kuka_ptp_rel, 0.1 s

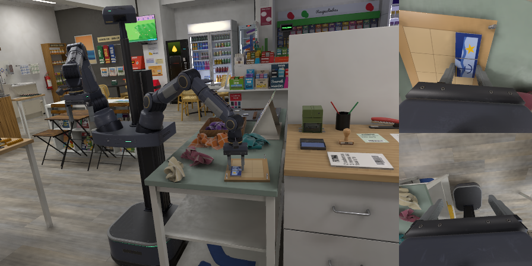R joints -47 35 -18 83 -7 74 34, 446 5 306, 0 0 -100, 0 -100 0, 110. L joints 56 49 -19 63 8 51 -63, 284 709 25, 0 0 -100, 14 -99 0, 49. Torso joints 558. Base. Camera 1492 956 576, -91 -31 -28, -31 95 -8

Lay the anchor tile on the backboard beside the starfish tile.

L: PTP_REL {A1 0.00, A2 0.07, A3 0.00, A4 -0.10, A5 -0.01, A6 0.07, A7 0.03}
L: GRIP(63.9)
